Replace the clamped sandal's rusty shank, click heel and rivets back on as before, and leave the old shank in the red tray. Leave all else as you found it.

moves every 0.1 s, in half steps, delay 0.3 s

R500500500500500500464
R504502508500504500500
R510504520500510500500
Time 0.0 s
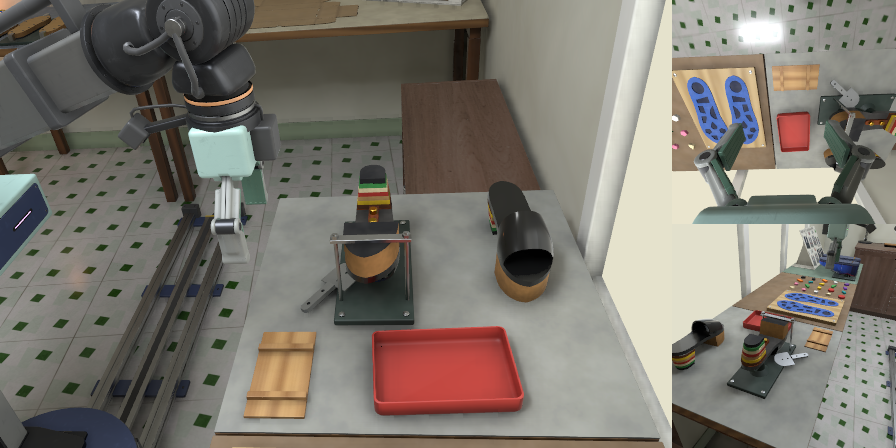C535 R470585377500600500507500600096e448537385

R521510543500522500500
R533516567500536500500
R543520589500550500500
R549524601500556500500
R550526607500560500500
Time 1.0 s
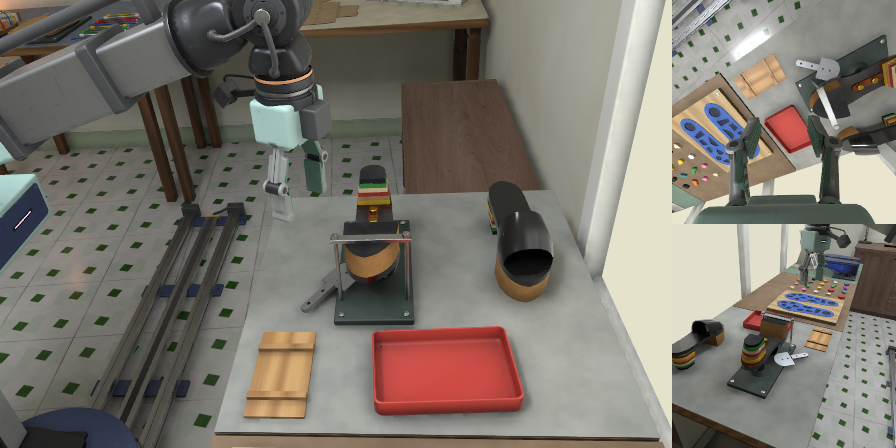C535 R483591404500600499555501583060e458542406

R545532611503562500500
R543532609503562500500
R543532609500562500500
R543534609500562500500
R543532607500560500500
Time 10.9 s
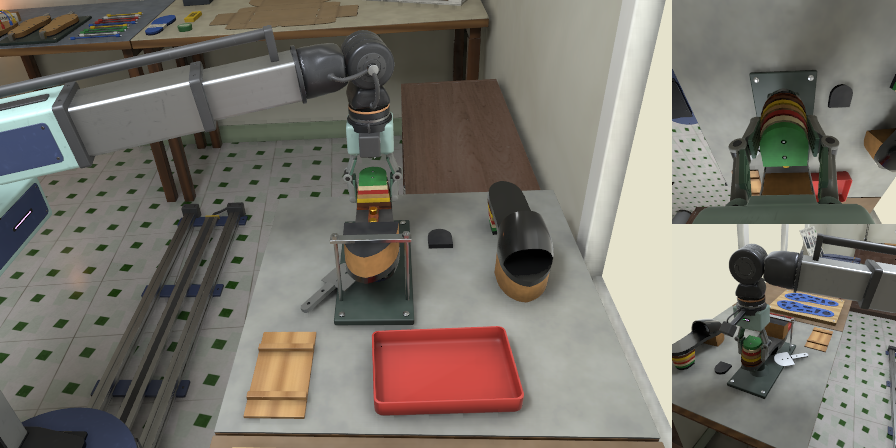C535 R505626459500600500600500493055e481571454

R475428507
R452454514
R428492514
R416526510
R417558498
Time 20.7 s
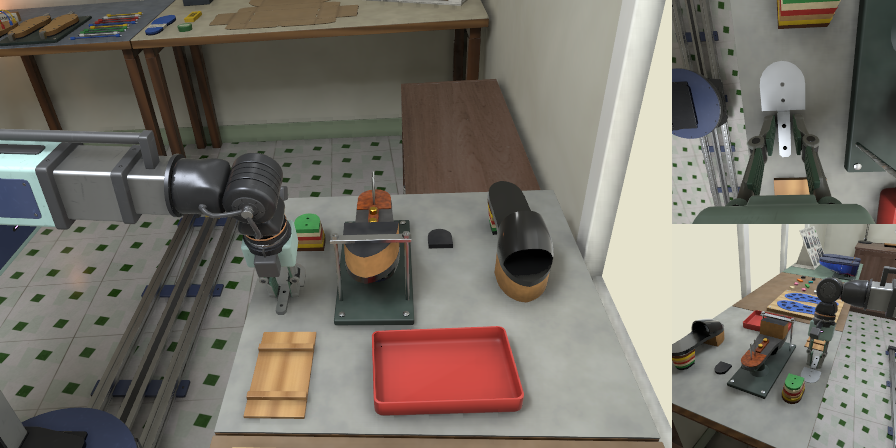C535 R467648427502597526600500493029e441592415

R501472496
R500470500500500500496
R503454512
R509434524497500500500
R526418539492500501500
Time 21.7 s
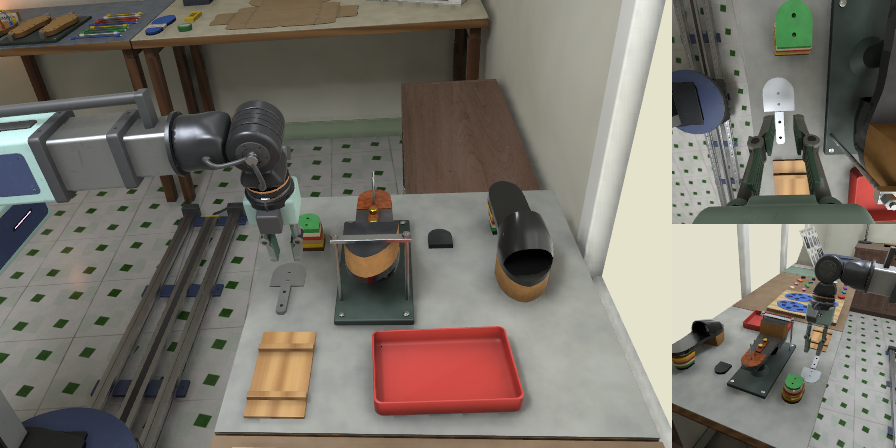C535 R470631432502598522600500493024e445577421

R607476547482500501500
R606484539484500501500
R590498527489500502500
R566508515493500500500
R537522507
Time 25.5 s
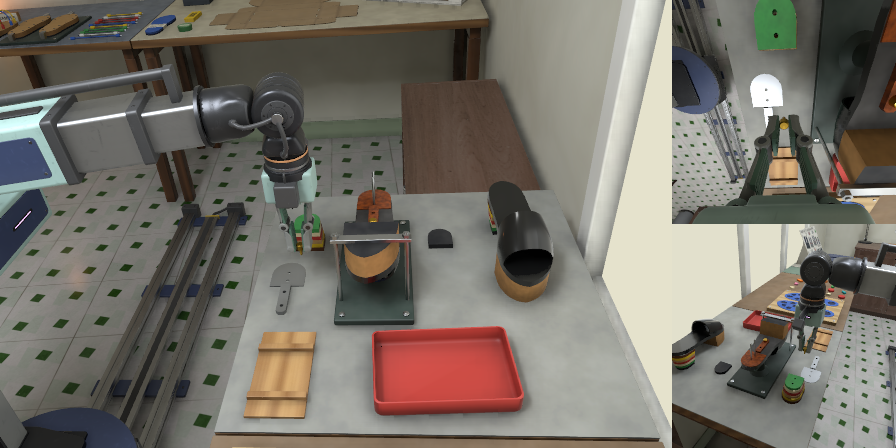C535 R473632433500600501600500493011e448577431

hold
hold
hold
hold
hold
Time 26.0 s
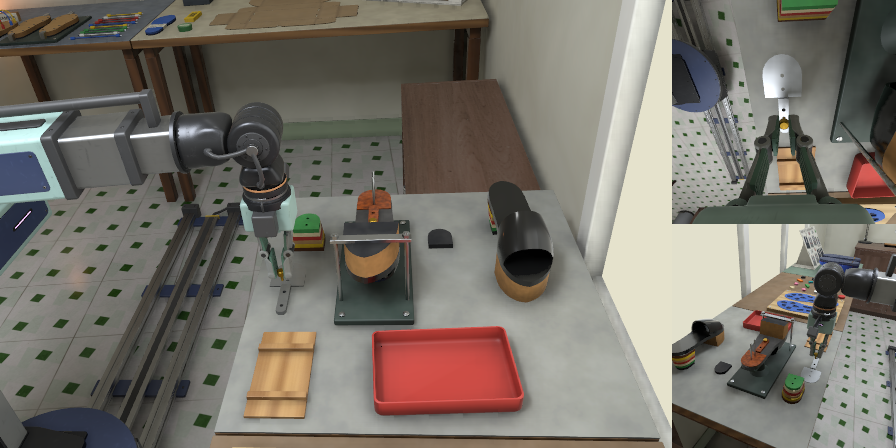C535 R467638427500600500600500493011e442582427

hold
R500512500
R499526502
R499534502
R499532502
R500526500
R500520500
hold
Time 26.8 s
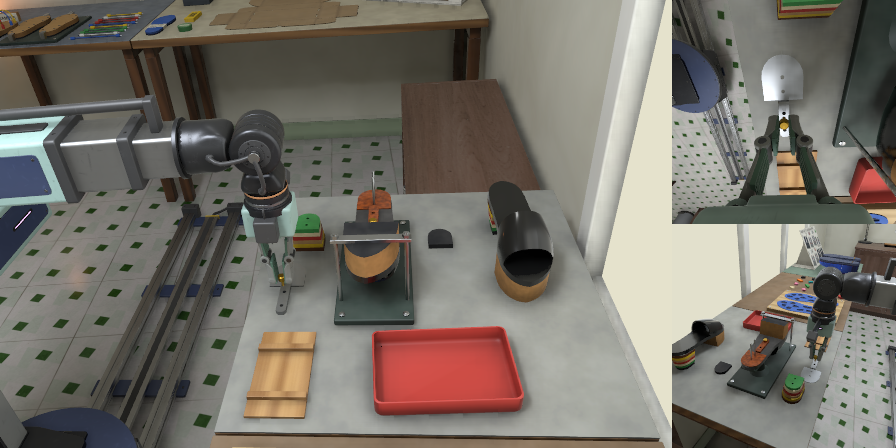C535 R467642427500600500600500493011e442585427

hold
hold
hold
R500500500499500502510
hold
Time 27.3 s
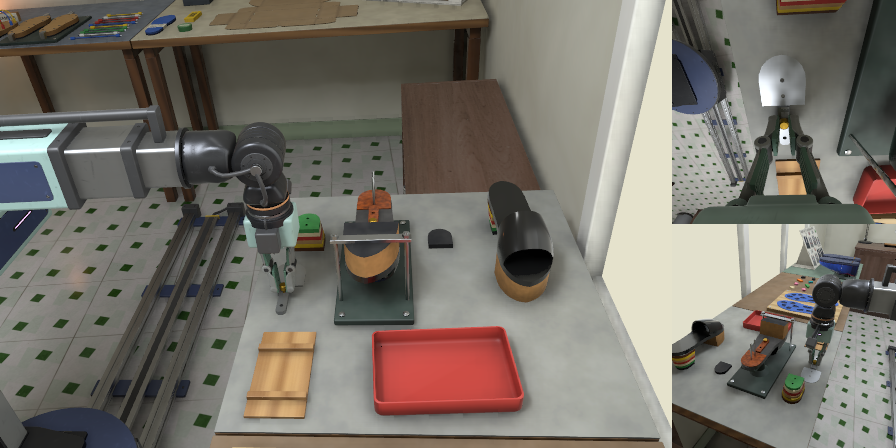C535 R466646427500600500600500493011e442588427

hold
hold
R500494500
R500480500
R503464502
R508450509
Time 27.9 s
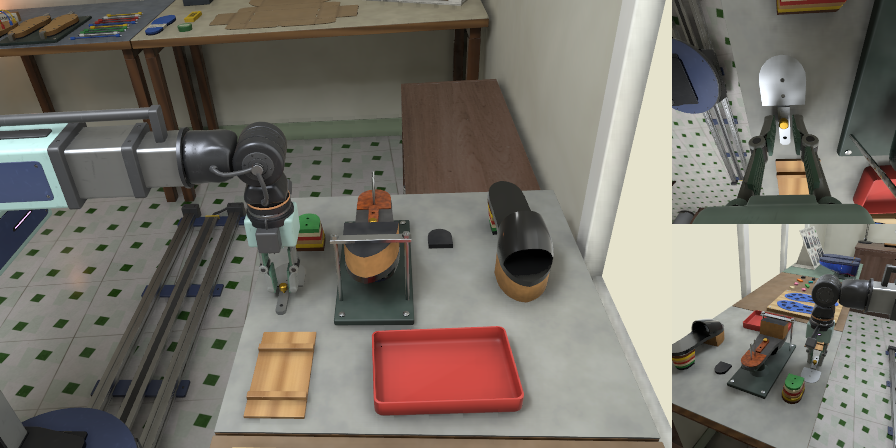C535 R466646427499600500600501493021e442588427

R524440525500500500503
R541436545
R563434557
R577436557
R591440545
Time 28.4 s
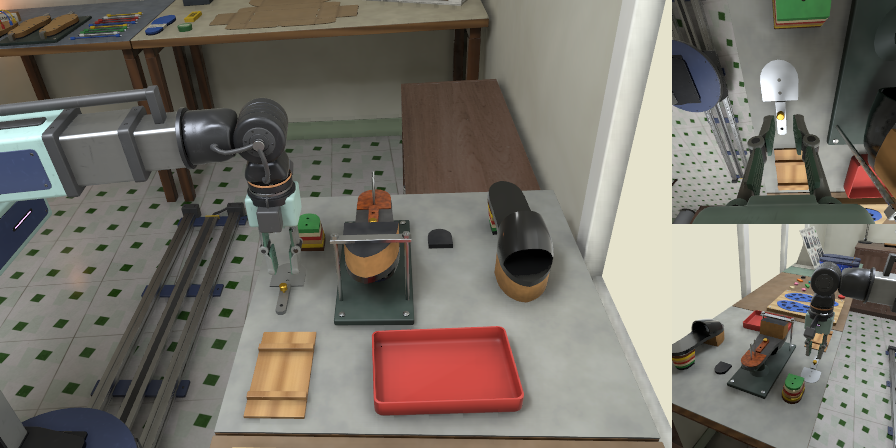C535 R469636430500600500600500493025e443582429

R601446532
R606458519501500498500
R602470506
R587488500
R566508499
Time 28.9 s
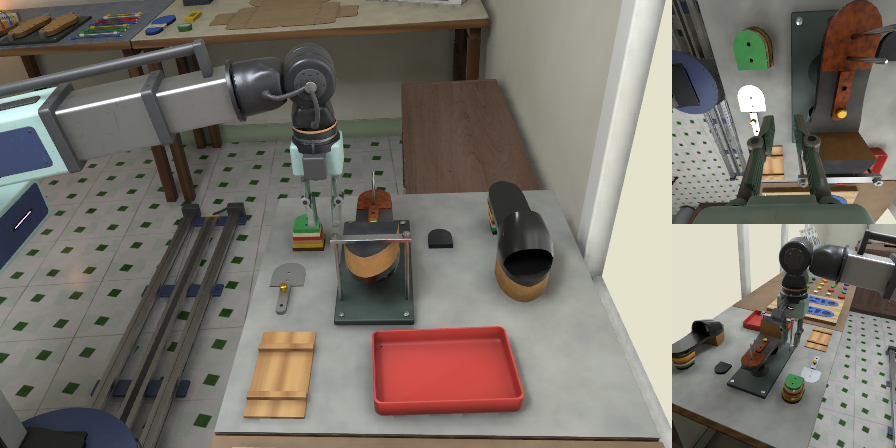C535 R488623440499600500600501493025e461570438

R542522501
R520528500
R507524500
R501522498
R500516500
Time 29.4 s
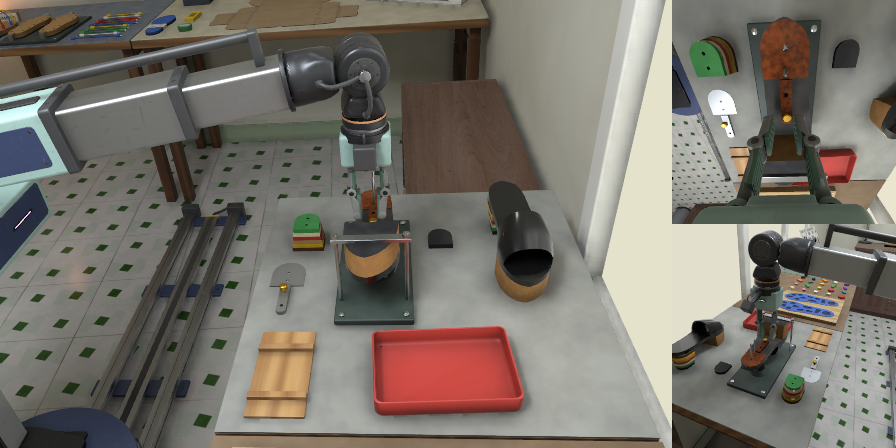C535 R503623440500600500600500493025e478568438

hold
hold
hold
R500500500500500500475
hold
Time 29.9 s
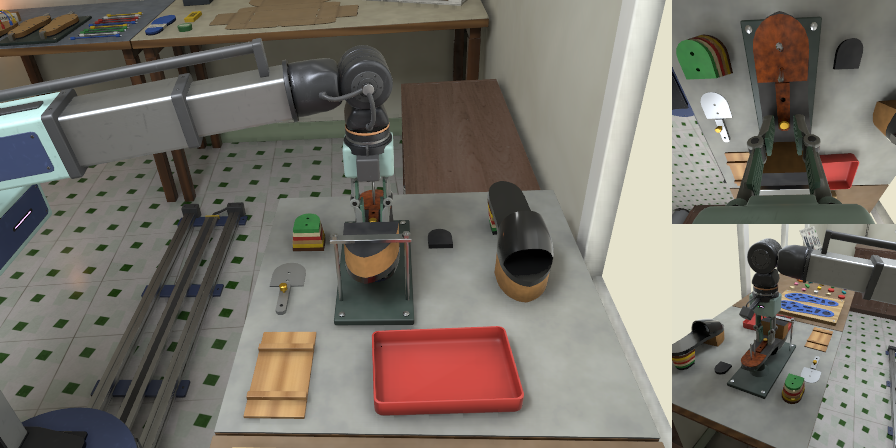C535 R504626440500600500600500493024e479571438

hold
hold
hold
hold
R500498500
R500490500
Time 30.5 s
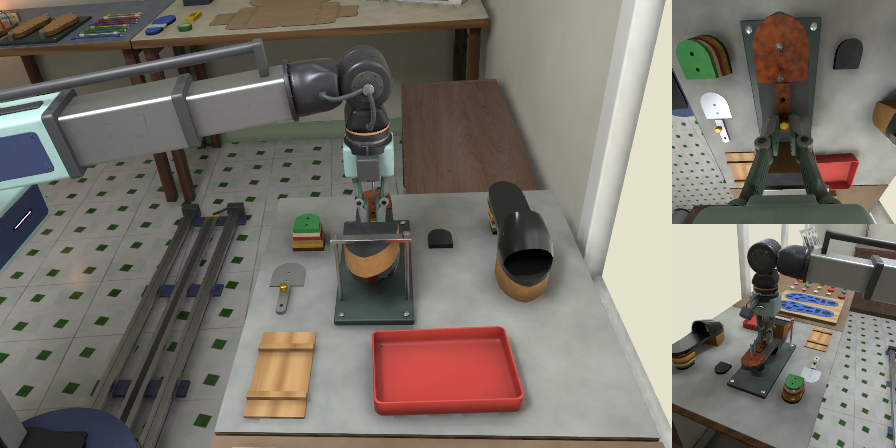C535 R504626440500600500600500493011e479571438

R500480500
R500468500
R500464500
R500468500
R499468502
R490462500
R478460499
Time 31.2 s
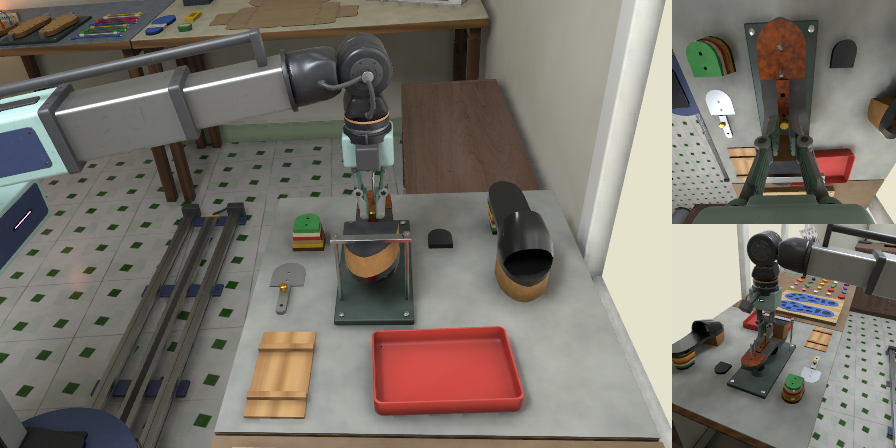C535 R504621440500600500600500493011e479568438

R446466495
R416480490
R392496482
R386508473
R391526462
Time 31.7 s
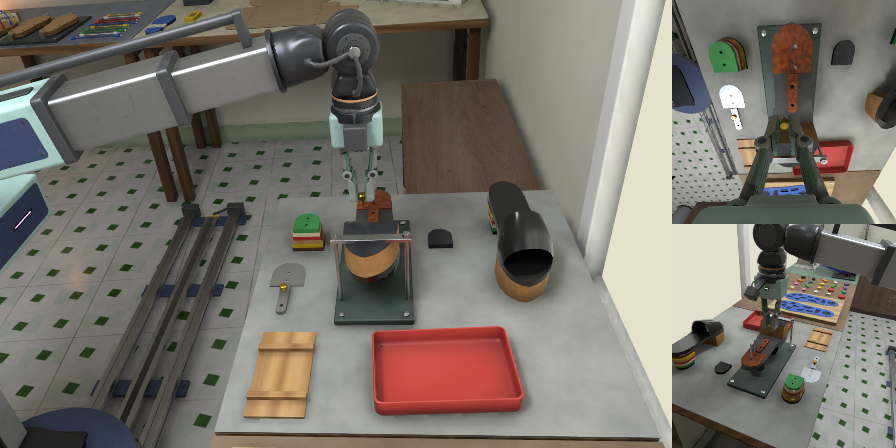C535 R498613440500600500600500493011e476561438

R403542450
R418560439
R435574434
R453586435
R470588443
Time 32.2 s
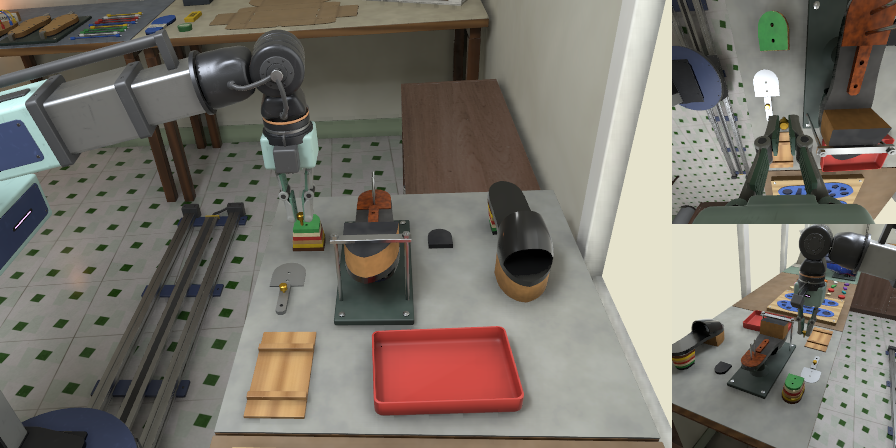C535 R475618432500600500600500493011e452564432

R485574459
R492554474
R496530489
R498512496
hold
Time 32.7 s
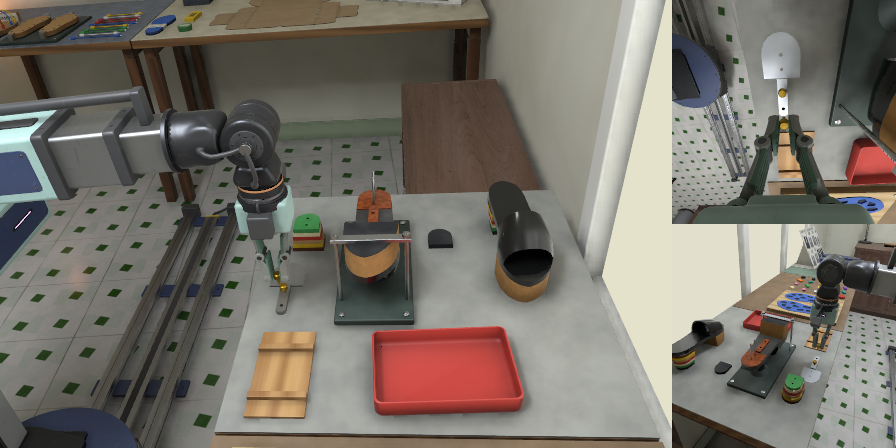C535 R466636420500600500600500493011e441579422

hold
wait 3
R500514500
R500526500
R500534500
R500532500
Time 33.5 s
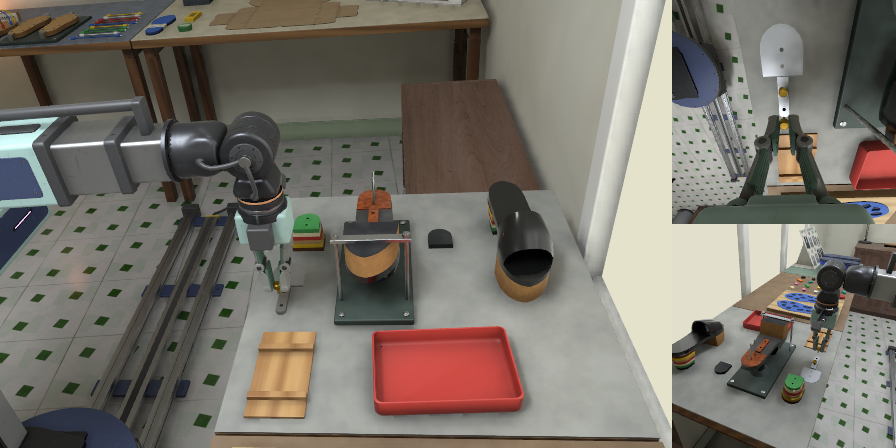C535 R466638419500600500600500493011e441582421

R500528500
R500520500
R500512500
hold
hold
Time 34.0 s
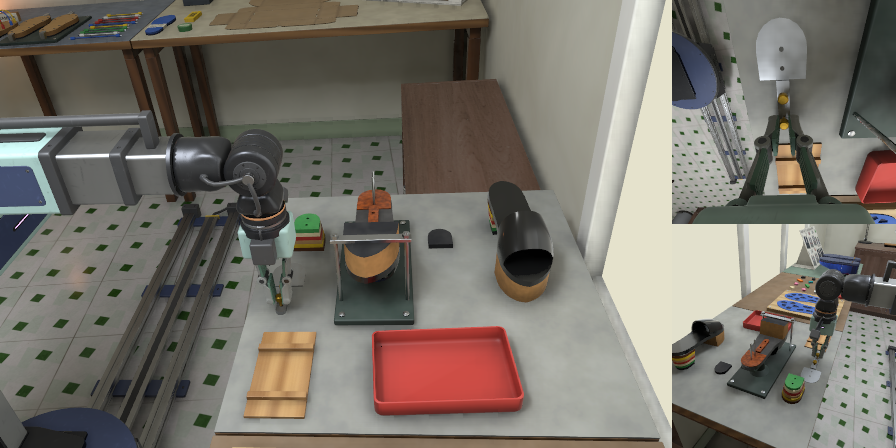C535 R466645419500600500600500493011e441587421

hold
R500500500500500500510
hold
hold
hold
R500498500
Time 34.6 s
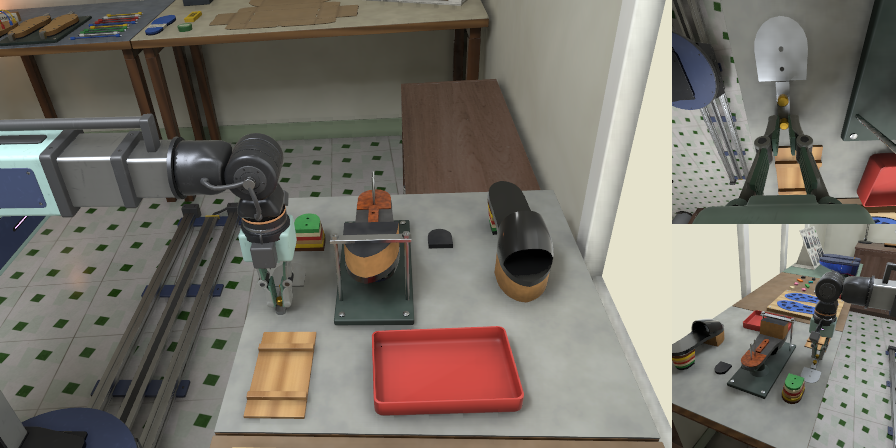C535 R466646419500600500600500493012e441588421

R500486500
R502470501
R504450505
R509436514500500500506
R525432536
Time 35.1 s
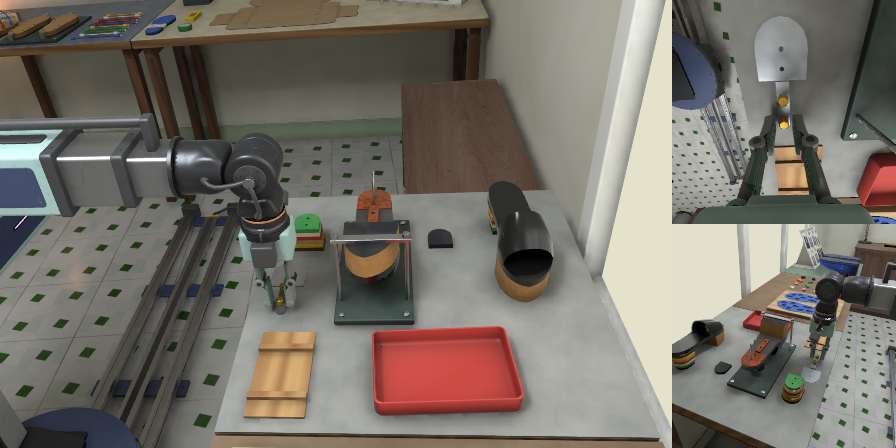C535 R466645419500600500600500493022e441588421

R543434559
R558438576
R568442580
R578448576
R589456571
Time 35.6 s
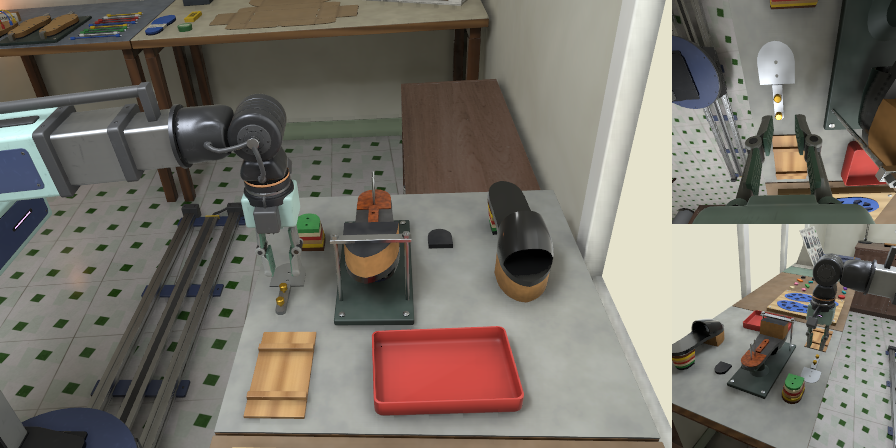C535 R470632425500600500600500493027e445577425

R598464563
R601472555
R595488543
R583504532
R558516519
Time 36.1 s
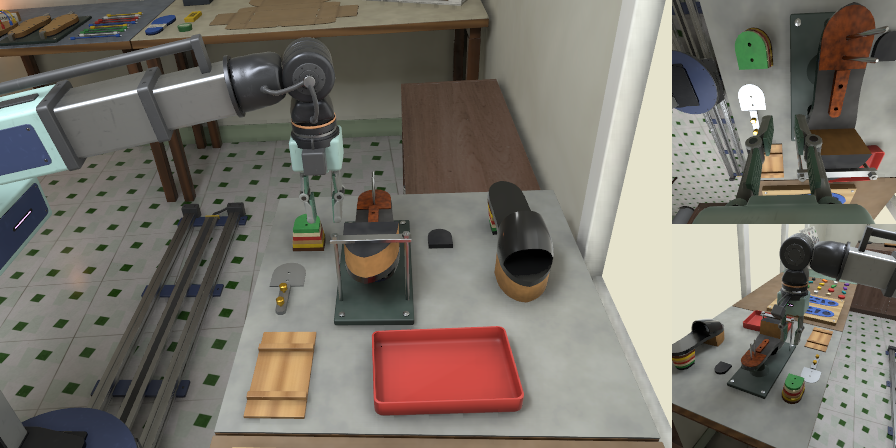C535 R488621441500600500600500493027e463567439

R534522511
R514530505
R503534502
R500532500
R498524499
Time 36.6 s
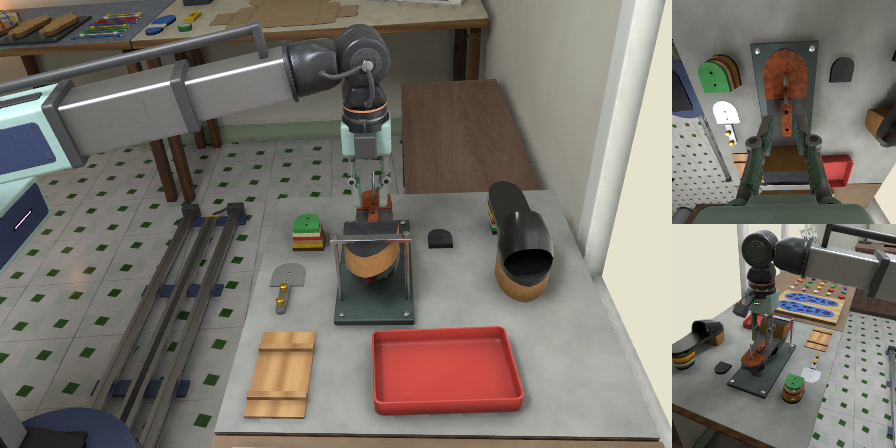C535 R504622447500600500600500493027e479567445

hold
R500506500
hold
hold
hold
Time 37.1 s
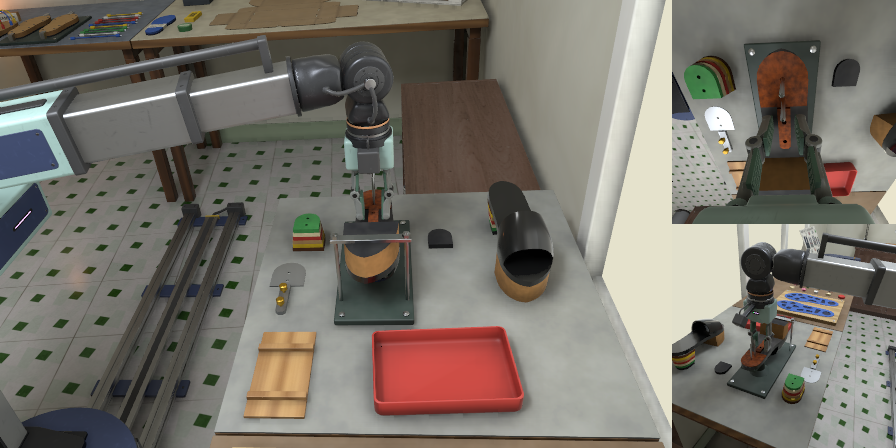C535 R504628448500600500600500493027e480573445

R500498500500500500472
hold
hold
hold
hold
hold
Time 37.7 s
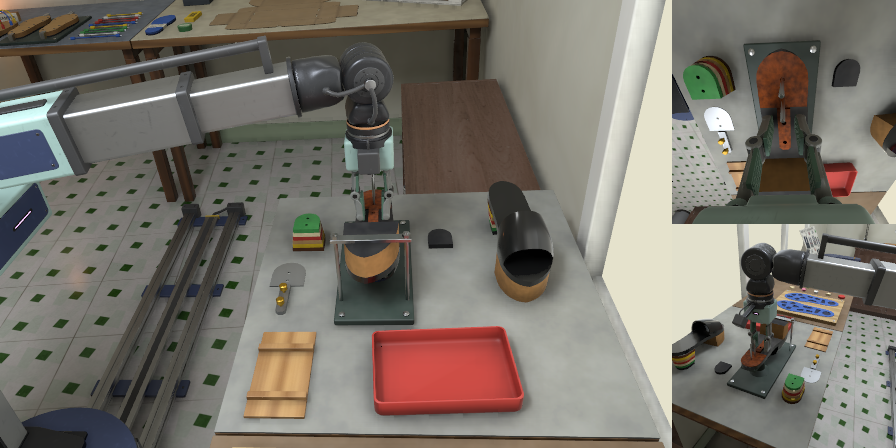C535 R504628448500600500600500493023e480573445

R500498500
R500486500
R500468500
R500440500
R500418500
R501398498
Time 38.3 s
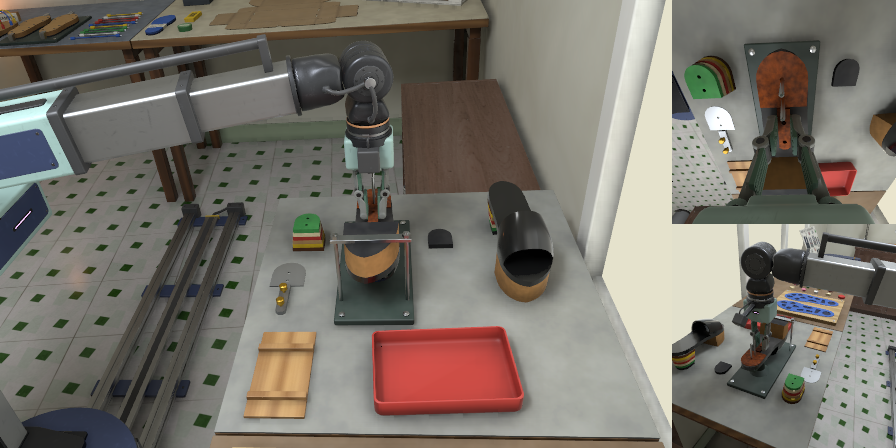C535 R504626448500600500600500493015e480572445

R502390494500504500500
R507392473500512500500
R514404448500522500500
R522432417500534500500
R526462395500544500500
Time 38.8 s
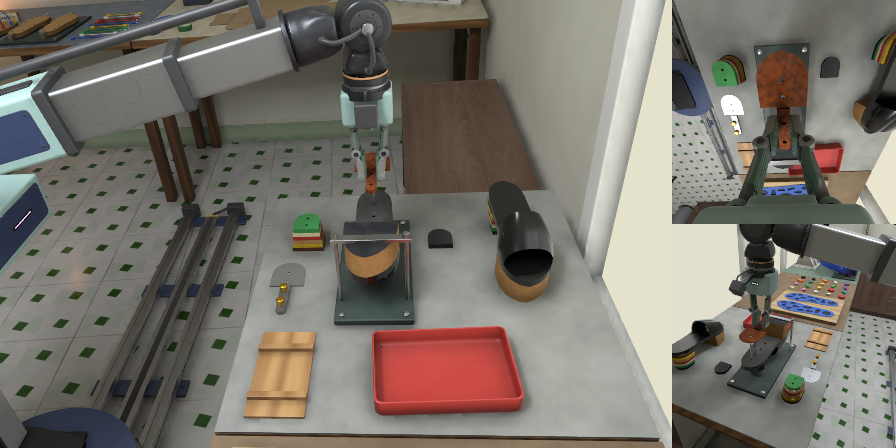C535 R505607447500600500600500492015e480557445

R530490383499550502500
R531506378499552502500
R529518380500552500500
R528528381500552500500
R527538383500552500500
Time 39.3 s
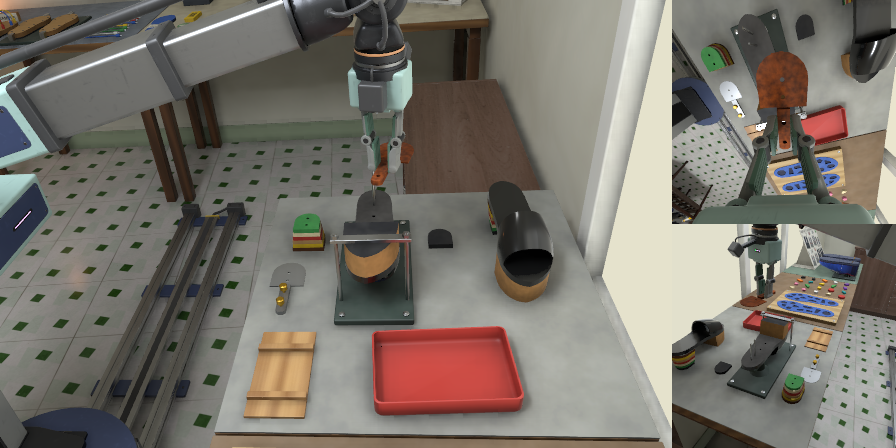C535 R510595427500600500593500463015e485544429

R525548386498550499500
R521560391498548499500
R516568398498546499500
R515580406500542500500
R515590416500538500500
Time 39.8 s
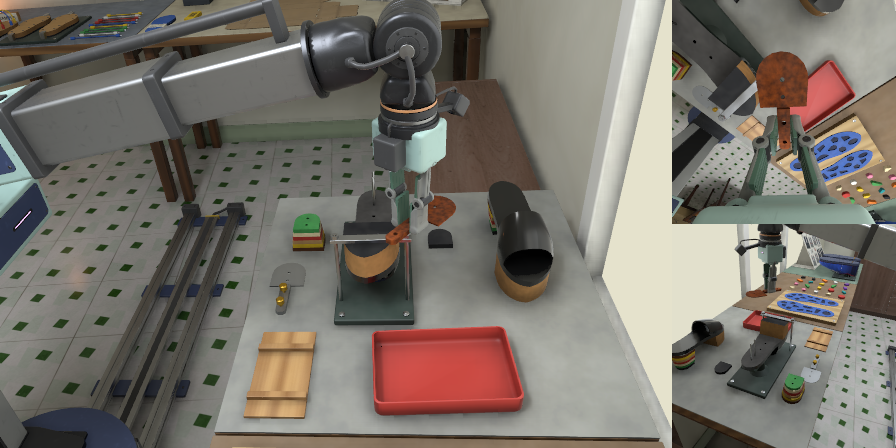C535 R516603401500600500572500430015e491550406

R510602433500532500500
R507610450498524499500
R503616470498514499500
R502614487
R501598496500502500500
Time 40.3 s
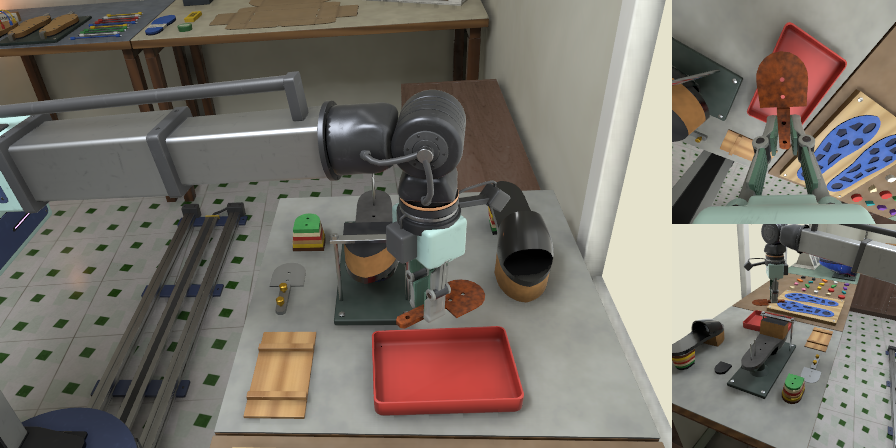C535 R518623382500600501548501412015e494566388

R500578500
R500552500
R500532500
R500514500
hold
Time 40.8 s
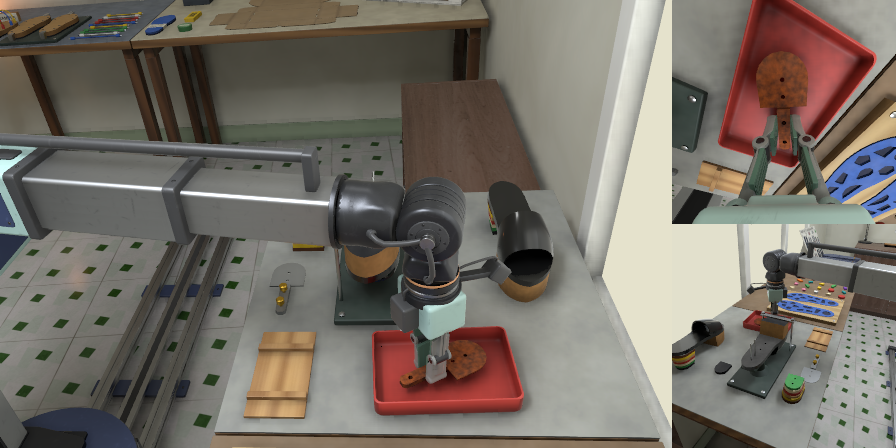C535 R519645379500600500544500410015e495586385

hold
hold
R500500500500500500515
hold
hold
hold
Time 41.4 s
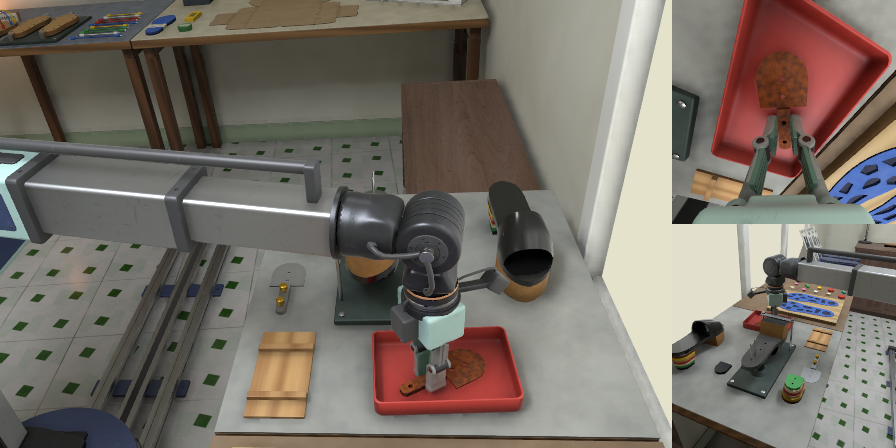C535 R519648379500600500544500410015e495590385

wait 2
R500492500
R500478500
R500466500
R500462500
R492462504
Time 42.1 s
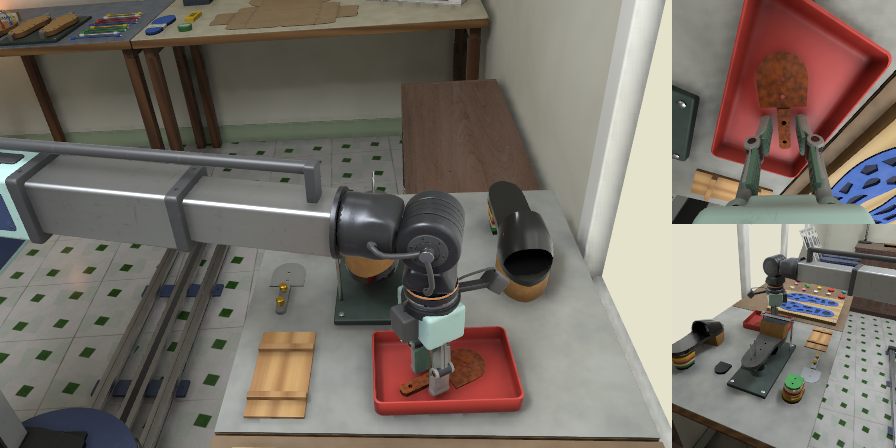C535 R519648379500600500544500410030e495590385

R479462512
R455462527500494500500
R431462543500484500500
R411468559500474500500
R402478569500466500500
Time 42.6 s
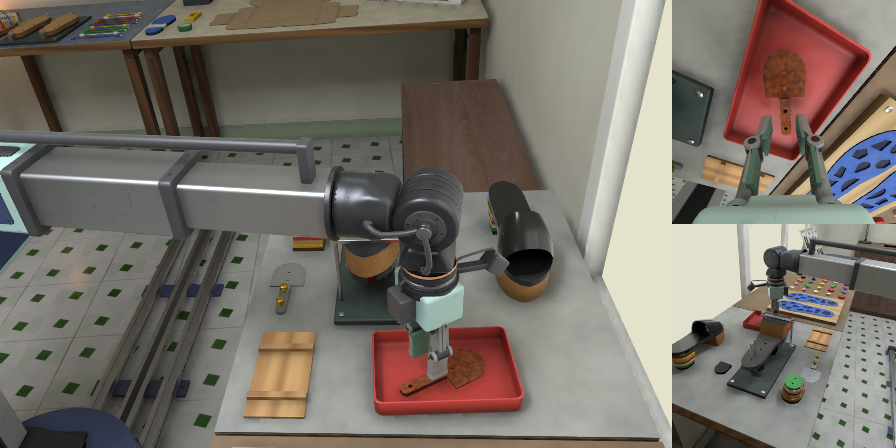C535 R518640380500600500544500410030e493583386

R400486575500462500500
R398488576500460500500
R402492579500456500500
R403498580502450501500
R407506585500442503500
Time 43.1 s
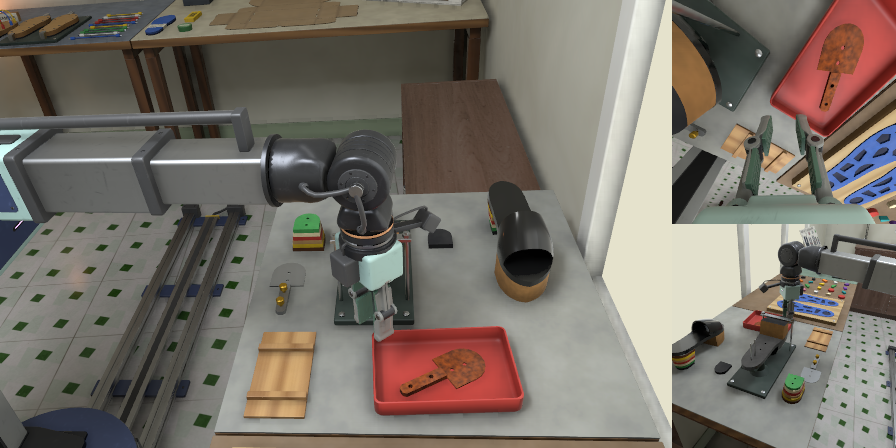C535 R499634392500600500560500420030e475578397

R412514589500436503500
R419522589500432500500
R431530586502430501500
R445530574502436501500
R464524555502450501500
